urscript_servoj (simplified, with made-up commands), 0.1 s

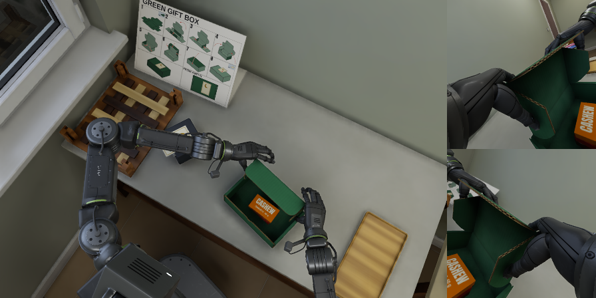R joints 55 52 -55 113 61 -35 30, 559 -91 172, 26 51 -82, 75 42 50, 80, tips 13 -7 104, 18 86 105, 4 86 106, -11 86 102, -23 85 87. L joints 81 57 -87 112 57 -20 45, 561 87 172, 25 -51 -82, -74 44 -50, 81, tips 13 7 104, 18 -86 105, 3 -86 105, -11 -86 103, -23 -83 88. Torso joints 612. Base. Camera 190 -124 1316, 27 27 -93, 71 -70 0
right: servoj([0.9595, 0.9153, -0.9555, 1.9760, 1.0585, -0.6066, 0.5177])
right: rq_move(1)
right: set_thumb([0.013, -0.007, 0.104])
right: set_index([0.018, 0.086, 0.105])
right: set_middle([0.004, 0.086, 0.106])
right: set_ring([-0.011, 0.086, 0.102])
right: set_little([-0.023, 0.085, 0.087])
left: servoj([1.4116, 0.9917, -1.5237, 1.9578, 0.9895, -0.3495, 0.7916])
left: rq_move(0)
left: set_thumb([0.013, 0.007, 0.104])
left: set_index([0.018, -0.086, 0.105])
left: set_middle([0.003, -0.086, 0.105])
left: set_ring([-0.011, -0.086, 0.103])
left: set_little([-0.023, -0.083, 0.088])
set_torso([0.612])
set_base([0.000, 0.000, 0.0000])

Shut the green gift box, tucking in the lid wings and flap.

right: servoj([1.0200, 0.9057, -1.0169, 1.8806, 1.4498, -0.6108, 0.1646])
right: rq_move(11)
right: set_thumb([0.015, -0.003, 0.105])
right: set_index([0.018, 0.085, 0.105])
right: set_middle([0.004, 0.085, 0.105])
right: set_little([-0.024, 0.085, 0.087])
left: servoj([1.5436, 0.9631, -1.6842, 1.8632, 1.7130, -0.2954, 0.1216])
left: rq_move(1)
left: set_thumb([0.014, 0.007, 0.104])
left: set_ring([-0.011, -0.085, 0.103])
left: set_little([-0.023, -0.085, 0.087])
